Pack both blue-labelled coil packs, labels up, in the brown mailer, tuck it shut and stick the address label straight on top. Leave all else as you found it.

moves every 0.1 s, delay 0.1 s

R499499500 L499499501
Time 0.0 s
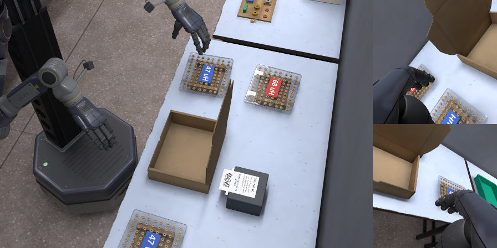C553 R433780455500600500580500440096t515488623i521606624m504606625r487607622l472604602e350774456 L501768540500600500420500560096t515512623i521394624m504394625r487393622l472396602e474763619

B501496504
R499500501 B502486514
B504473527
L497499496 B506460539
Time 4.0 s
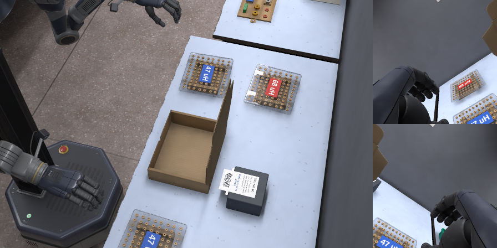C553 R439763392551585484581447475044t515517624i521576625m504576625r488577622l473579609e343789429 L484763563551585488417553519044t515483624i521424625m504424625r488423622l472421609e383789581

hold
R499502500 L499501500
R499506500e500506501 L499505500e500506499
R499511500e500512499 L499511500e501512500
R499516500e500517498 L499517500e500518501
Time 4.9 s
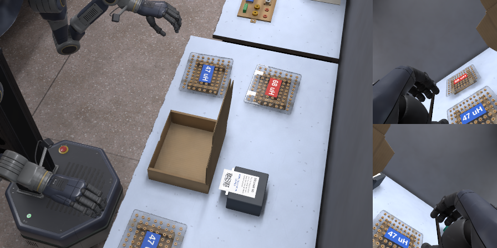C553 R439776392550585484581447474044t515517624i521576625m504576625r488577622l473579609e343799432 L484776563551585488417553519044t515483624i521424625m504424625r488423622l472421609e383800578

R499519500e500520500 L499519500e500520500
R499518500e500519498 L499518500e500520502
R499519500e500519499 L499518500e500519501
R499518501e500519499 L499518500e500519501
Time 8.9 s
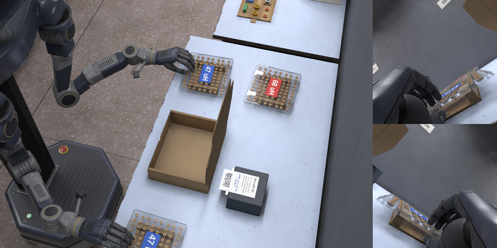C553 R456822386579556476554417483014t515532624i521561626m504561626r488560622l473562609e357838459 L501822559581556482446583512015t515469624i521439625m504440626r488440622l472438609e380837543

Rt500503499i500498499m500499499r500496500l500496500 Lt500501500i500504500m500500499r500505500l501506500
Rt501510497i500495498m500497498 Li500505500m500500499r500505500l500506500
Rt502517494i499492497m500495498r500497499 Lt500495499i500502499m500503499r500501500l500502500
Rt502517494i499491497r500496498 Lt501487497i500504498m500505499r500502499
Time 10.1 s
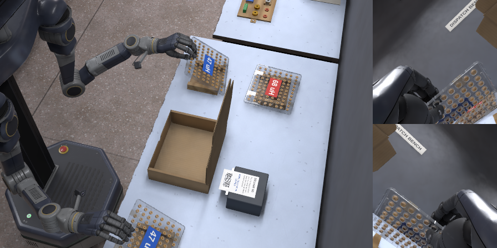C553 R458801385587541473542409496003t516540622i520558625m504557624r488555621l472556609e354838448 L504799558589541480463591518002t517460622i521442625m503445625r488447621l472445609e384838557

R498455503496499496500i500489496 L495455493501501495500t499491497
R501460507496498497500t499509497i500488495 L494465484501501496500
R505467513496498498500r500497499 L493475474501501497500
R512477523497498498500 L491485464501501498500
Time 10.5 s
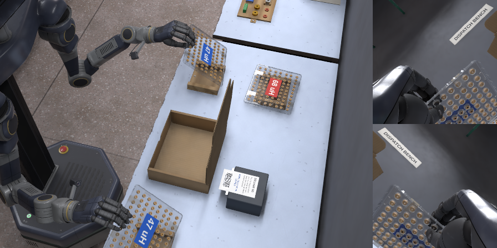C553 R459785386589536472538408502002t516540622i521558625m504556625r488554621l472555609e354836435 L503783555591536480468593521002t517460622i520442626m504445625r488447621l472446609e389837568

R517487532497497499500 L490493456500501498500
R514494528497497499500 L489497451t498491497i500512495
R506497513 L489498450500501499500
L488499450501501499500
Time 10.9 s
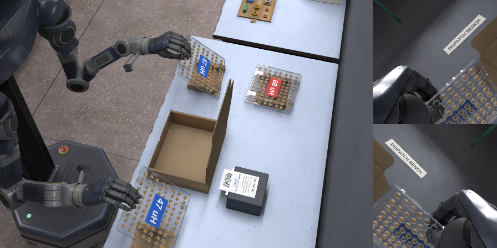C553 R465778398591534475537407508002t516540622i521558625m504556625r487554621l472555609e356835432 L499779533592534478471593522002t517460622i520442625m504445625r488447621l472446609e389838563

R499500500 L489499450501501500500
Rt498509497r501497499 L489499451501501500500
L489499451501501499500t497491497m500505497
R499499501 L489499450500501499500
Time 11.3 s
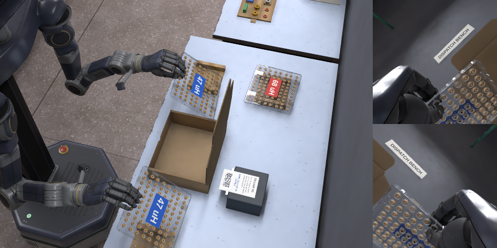C553 R465778398591534475537407508002t516540622i521558625m504556625r488554621l472555609e357835432 L494779511591535477471593524002t517461622i520443625m504445625r488447621l472446609e391838559

L489498450500501499500
R499499501500500500500 L488498450500501499500
L488498450
L488498451501502500500e535491487
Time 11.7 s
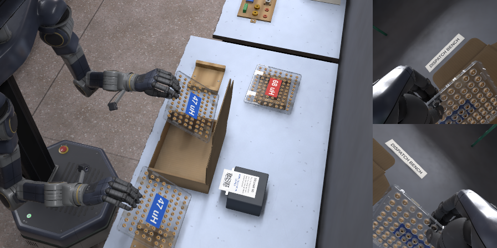C553 R465778398591534475537407507002t516540622i521558625m504556625r488554621l472555609e357835432 L490778488591534476472593524002t516461622i520443625m504445625r488447621l472446609e400837557

L489498451e535489484
Rt497509497m501497498 L492498465500501499500e524491485
L495498485t497492497
hold
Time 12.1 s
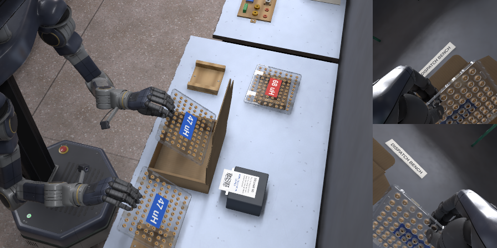C553 R465778398591534475537407507002t516539622i521558625m504556624r488554621l472555609e357835432 L486778470591534475472593526002t516461622i520443625m504445625r488447621l472446609e413833550

hold
hold
hold
hold
R500499501 L500500501
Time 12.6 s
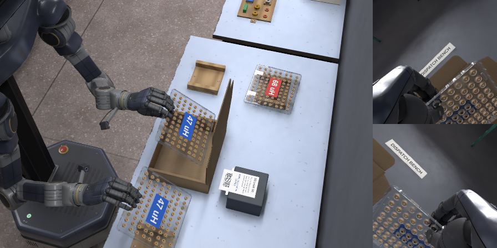C553 R465778398591534475537407507003t516539623i521557625m504556624r488554621l472555609e357835432 L486778471591534475473593526002t516461622i520443625m504445625r488447621l472446609e414833550

hold
hold
R499498501500500500500 L500503501
L506521500499501500500
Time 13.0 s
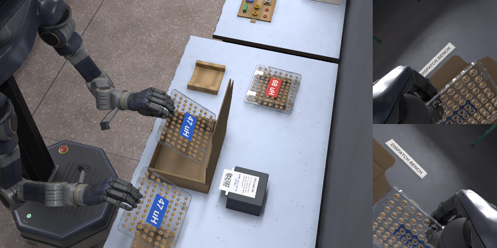C553 R466778398591534475537407507003t516539623i521557625m504556624r488554621l472555609e357835432 L486778471591534475473593526002t516461622i520443625m504445625r488447621l472446609e414833550

L511540500
R499499501t496509497r500496498 L512547499499502500500
L511544499498502500500
L508535499499502500500
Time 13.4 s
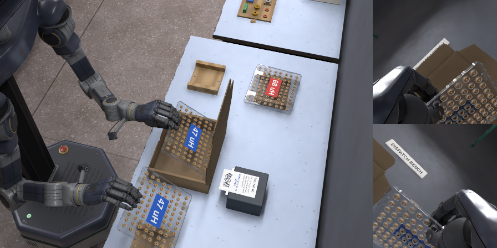C553 R465778398590534475537407507003t515539623i521557625m504556624r488554621l472555609e357835431 L491795470590534472473593525002t516462622i520443625m504445624r488447621l472446609e405836553

L504525500500501502500
L501516501501500507500
L498510502503499512500
L496507502505500516500
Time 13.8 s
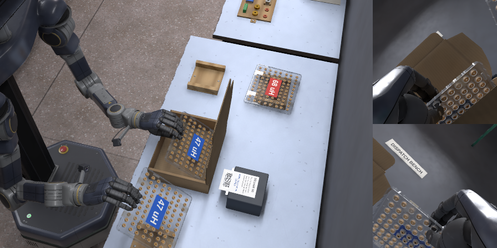C553 R465778398590534475537407507003t515539623i521557625m504556624r487553621l472555609e357835431 L493805469588538471468591525002t516462622i520443625m504445624r488447621l472446609e401837554

L496507502505500518500
Rt497509497m500498500 L496507501505500518500
L496507501505500517500t497488496r500500501l500501500
L496506501504499516500
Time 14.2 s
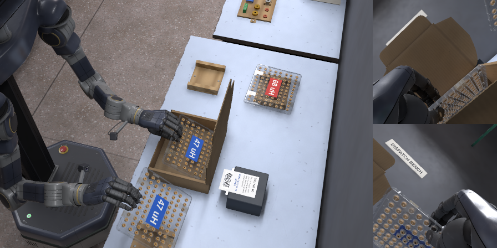C553 R465778398590534475537407507003t515538623i521557625m504556625r487553621l472555609e357835432 L491810470573564476444576532003t515464623i520445624m504447623r488448620l472446609e406836553

L497504500502498515500t498490497i500506498m500502499r500499500
L499502500501495512500t500496499i500502500m500501500r500500499l500499500
L500500500500493510500t500499499i500499500m500501500
L501499500499493509500t501500499i500498500m500499500r500498500l500497500
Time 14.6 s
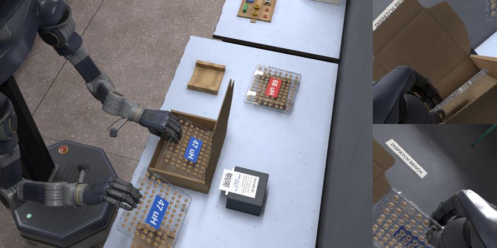C553 R465778398590534475537407507003t515538623i521557625m504556625r487553621l472555609e357835432 L490812470561577481429563530008t514468624i520445624m504445624r488448620l472446609e413833549

L501498500499493508500t501496499i500499500m500501500r500499500l500499500e518491490
L502499500500495508500t501497499i500498500m500500499r500499500l500498500
L502500501501497508500t501500499i500495500m500496499r500495500l500494500
L502501501501499507500t501505499i500487501m500488500r499483501l500485500
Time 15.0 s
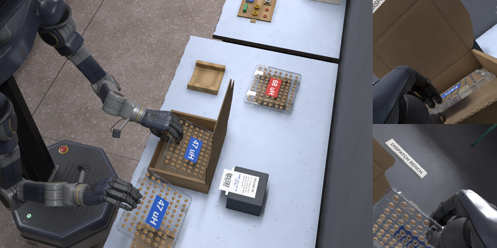C553 R465778398590534475537407507003t515538623i521557625m504556625r487553621l472555609e357835432 L490812470552584486419554523014t514472625i520443624m504443624r488446620l472444609e420830545

L502502500501500507500t501501499i500491501r500488501l500491500
L502502500502500507500t501508500i501490501m501487502r500488501l500491500
L501502500502500507500i501496500m500495501l500494500
L502502500502500506500t500510500i500494500m500495501r500493500l500491500
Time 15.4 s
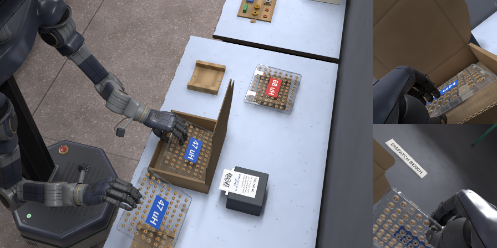C553 R465778398590534475537407507003t515538623i521557625m504556625r487553621l472555609e357835432 L491814470543589488414545524032t515477624i521431625m504429625r488431622l472431609e424827542

L503503500502500506500t500508500i500496500m500497500r500495500
L502503500501500506500t500509500i500494500m500495500r500494500l500493500
L502503500501500506500t500507500i500495500m500495500r500495500l500495500
L502502501502500505500t500507500i500495500m500495500r500495500l500495500
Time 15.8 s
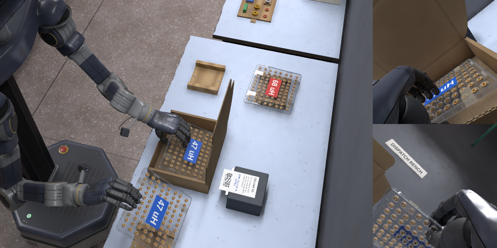C553 R465778398590534475537407507003t515538623i521557625m504556625r487553621l472555609e357835432 L492816469534593490410536525049t515488624i521425625m504424625r488424622l472422610e427825540

L502502500501500504500t500506500i500495500m500495500r500495500l500495500
L502503500501500504500t500505500i500495500m500496500r500495500l500496500
L502503501501500505500t500504500i500494500m500495500r500495500l500495500
L502502501501500504500t500503500m500496500r500496500
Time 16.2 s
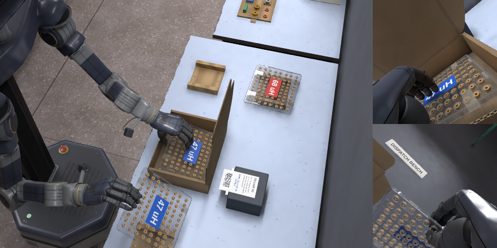C553 R465778398590534475537407507003t515538623i521557625m504556625r487553621l472555609e357835432 L493818469528596493408529526062t515496624i521418625m504418625r487418622l472416610e429823539

L501502500501500503500t500504500i500495500m500494500r500495500l501495499
L501503500501500503500t500502500i500496500r500496500
L502502500t500503500i500495500m500495500r500494500l501496499
L502501501i500496500r500496500
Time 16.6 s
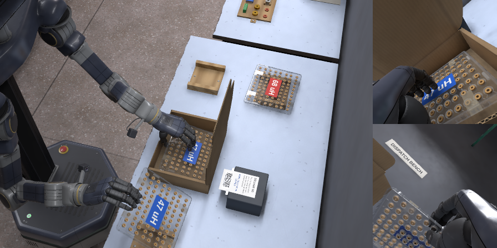C553 R465778398590534475537407507003t515538623i521557625m504556625r487553621l472555609e357835432 L493819469523597494407524526072t515500624i521413625m504413625r487413622l473411609e431822537

L501500501t500502500i500496500m500496500r500496500l500497499
L501491501500499501500i500498500
Rt498509497m500498498r501496498 L502479500t500499500r500499500
L502467501
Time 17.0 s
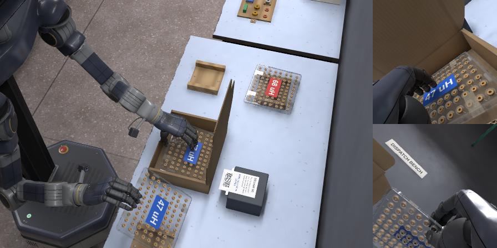C553 R465778398590534475537407507003t515538623i521557625m504556625r487553621l472555609e357835432 L494818469522597494406523526079t515503624i521409625m504408625r487408622l473407608e432821537

R500499504 L501461505499500499500i500505500m500504500r500504500l500504501
R504499521 L501463518496498497500t500498501i500513500m500512500r500512500l500512501
R510498540 L501471533493496495500m500512500l500512501
R512498549 L501478545491495493500t500496500i500501500m500503500r500506500l499504500
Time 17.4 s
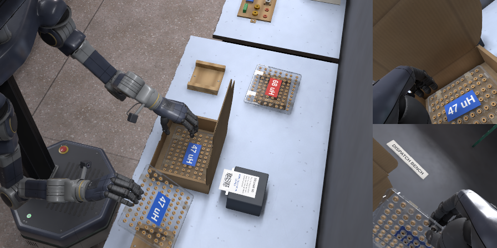C553 R467778404590534475537407507003t515538623i521557625m504556624r488553621l472555609e357836434 L495801474525596491406527523070t515501624i521417625m504415625r487415622l473416610e437815534

R512498549 L502481550490494492500t500490500i500499500r500502500l499499500e490516527
R512498548 L502482551489494491500t500498500i500504500m500504500r500503500l500502500e487516527
R512499547 L501482551489493492500t500493500i500505500m500505500r500504500e484516524
R512499547 L501482551489493492500t500489500i500504500m500505500e483514521
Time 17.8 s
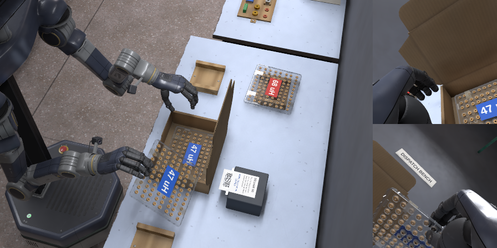C553 R472778422590534475537407507003t515538623i521557625m504556624r488553621l472555609e361838442 L497794492537591480409539511061t515494624i521419625m504417625r487419622l472418610e433822545

R513499547 L502482551489493491500t500494500m500500499e483513519
R513500547 L502483550490494491500t500489499i500507499m500504499
R512499547 L501483550490494492500t500496500i500501500m500501500
R512498547 L501483550489493492500t500493500i500503500m500502501
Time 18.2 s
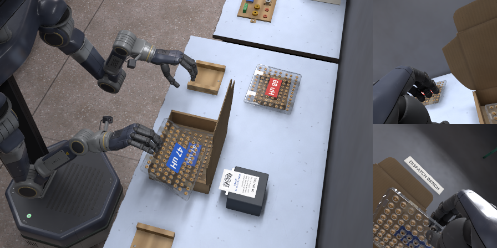C553 R478778443590534475537407507003t515538623i521557625m504556624r488553621l472555609e366838444 L498786514550581470414551495048t515486624i521424625m504422625r487422622l473421609e425828553

R512498547 L501484547490494492500t500501500i500497500m500499500
R511499547 L500490529494496495500t500501500i500498500
R510499543e529493500 L500496509
R506498526
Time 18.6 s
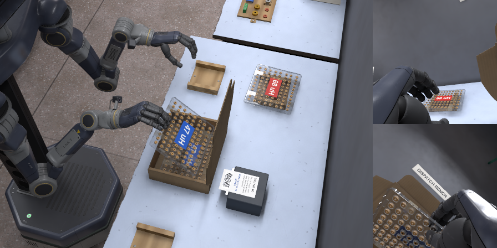C553 R484778466590534475537407507003t515538623i521557625m504556624r488553621l472555609e376836445 L499779533561571464421558480045t515483624i521424625m504423625r487423622l473421609e420831558

Lm500500501
R499499500
hold
Rt499509497m500499500
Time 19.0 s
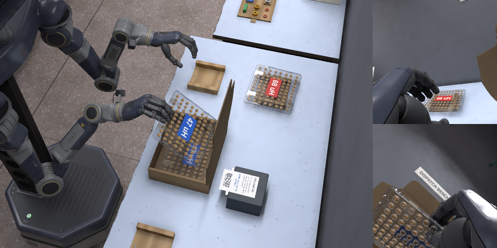C553 R486778471590534475537407507003t515538623i521557625m504556624r488553621l472555609e381835444 L499779532561571464421558480045t515483624i521423625m504423626r487423622l473421609e420831558

hold
L499499499
R498500498
hold
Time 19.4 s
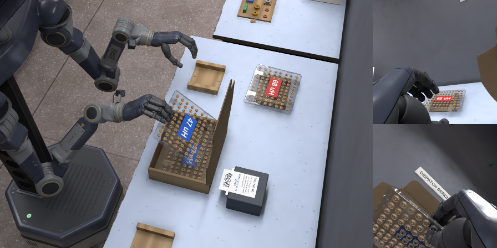C553 R486778471590534475537407507003t515538623i521557625m504556624r488553621l472555609e381835444 L499779532561571464421558480045t515483624i521423625m504423626r487423622l473421609e420830558

hold
hold
R506520498502499499500
R513541496503498498500
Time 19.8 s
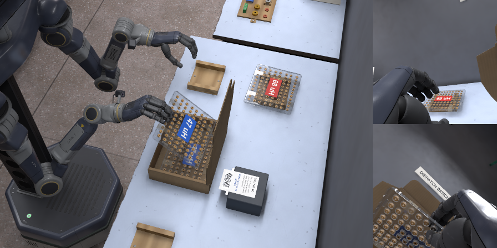C553 R486778470590534475537407507003t515538623i521557625m504556624r488553621l472555609e381835444 L499779532561571464421558480045t515483624i521423625m504423626r487423622l473421609e420830558

R514548495503497499500 L499500499
R511542496503497499500
R507533497502498500500
R504523498501500502500
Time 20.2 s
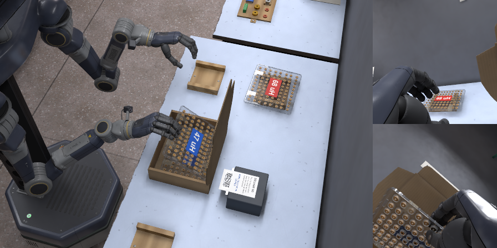C553 R492798468592534480536407504003t515538623i521557625m504556624r488553621l472555609e371837446 L499779532561571464421558480045t515483624i521423625m504423626r487423622l473421609e420831558

R500514499503501508500
R497509500504500514500
R495507502505499517500
R495507501505500518500t499511497i500489496m500498500r500498499l500499500
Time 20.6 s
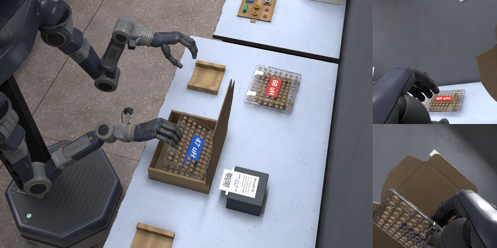C553 R492805468586548482549413500003t515538623i521556624m504556624r488552620l472555609e370837446 L499779532561571464421558480045t515483624i521423625m504423626r487423622l473421609e420831558

R496507502505500518500
R496507502505500518500t499514496 L499499500
R497506502505501516500
R498505501505503513500t499510497i499494498r500501500l500499500
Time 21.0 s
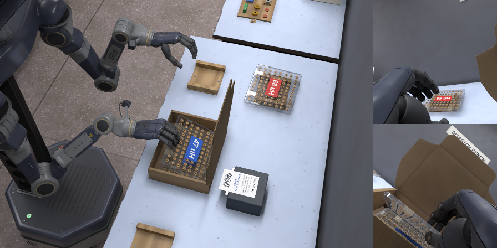C553 R490809469570570486570429493004t515535625i522555624m504555625r488551620l472554609e377836445 L499779532561571464421558480045t515483624i521423625m504423626r487423622l473421609e420831558

R499503500505506510500t500504499i500498499r500501500l500499500
R499503500504507508500t500501500i500501500m500499500l500501500
R500502500504507507500t501501499i500502500m500501499r500501500l500503500
R501501500504507507500t501504499i500501500m500499499r500499500l500502500
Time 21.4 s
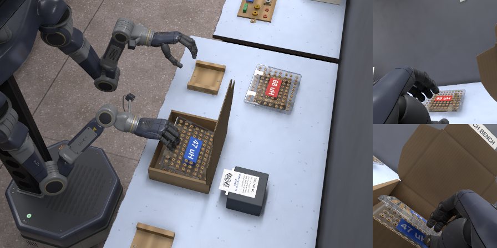C553 R489811469560579486577438484010t514530626i522555624m504556625r488553620l472553609e385833445 L499779532561571464421558480045t515483624i521423625m504423626r487423622l473421609e420830558

R501501499503505508500t501504498i500501500m500500499r500501500l500502500
R501502499502502508500t501502499i500504500m500503500r500503500l500504500
R502503499502500507500t501496498i500514501m500512500r500513501l500516500
R502503499503500507500t501502498i500511501m500508500r500509500l500507500
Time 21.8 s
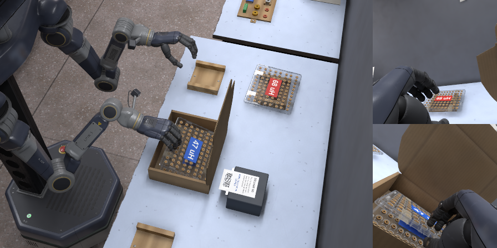C553 R490812469550585485582448476016t514527625i522557624m504559625r488555620l472557609e392831446 L499779532561571464421558480045t515483624i521423625m504423626r487423622l473421609e420830558

R502502498503500507500t501494498i499515500m500513500r500513500l499513500
R502502499502500507500t501497499i499504500m500504500r500508500l501506500e512492497
R502502499501500506500t501490500i500505501m500507501r500510501l501510500
R502502499502500506500t501491500i500503501r500507501l501507500
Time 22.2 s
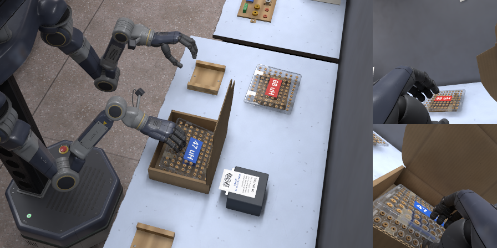C553 R491814469540591489588459475035t515522623i521573625m504572625r488570621l472572610e397828446 L499779532561571464421558480045t515483624i521423625m504423626r487423622l473421609e420830558

R502503499502500506500t500490500i500505500m500506500r500507500l500507500
R503503499502500506500t500493500m500504500
R502503499502500505500t500493500i500505500m500505500r500505500l500505500
R501502499501500504500t500495500i500505500m500504500r500505500l500505500
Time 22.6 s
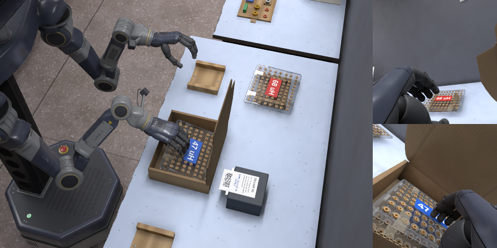C553 R492816469531595492591468474052t515511623i521578625m504578625r488578621l472580610e400826446 L499779532561571464421558480045t515483624i521423625m504423626r487423622l473421609e420830558

R501502499501500504500t500495500i500505500m500505500r500505500l500505500
R501503499501500504500t500494500i500505500m500505500r500505500l500505500
R501503499501500503500t500494500i500504500m500505500r500504500
R501503499501500503500t500494500i500505500m500505500r500505500l500504499
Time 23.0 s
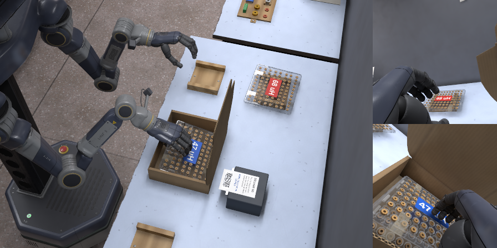C553 R493817468526596493593473473062t515506624i521583625m504583625r488584621l472587610e403824446 L499779532561571464421558480045t515483624i521423625m504423626r487423622l473421609e420830558

R501503499t500495500i500504500m500504500r500504500
R501502499500500501500t500495500i500505500m500505500r500505500l500504498 L500499499498500500500t500498500i500502500m500503500r500503500l500502500
R502502499t500496500i500504500m500504500r500504500l500505498 L506498496492500501500t500495499m500502499
R502499499i500503500m500503500r500503500 L512497494485501503500t500498500m500502500r500502500
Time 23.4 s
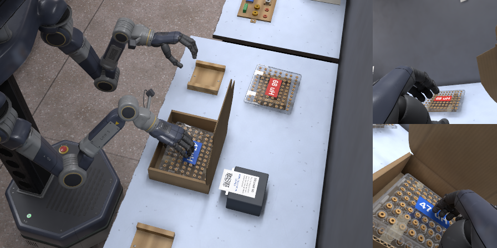C553 R493819468522597494594477473076t515499624i521589625m504590625r487590621l473589609e404823446 L500779532561570462421557478043t515482624i521424625m504424626r487424622l473422609e420830557

R501483499501500500500 L515497493482501503500t500494500i500503500m500502500
R501466499t500502501i500496500m500496500r500495500l500496500 L515497493482500503500t500501500i500499500m500499500
R502457499500500499500t500503501i500488500m500488500r500488500l500488501 L515497492482500503500i500500501m501500500
R503454498499500497500i500488500m500488500r500488500 L515497492482500503500i500499500m500499500
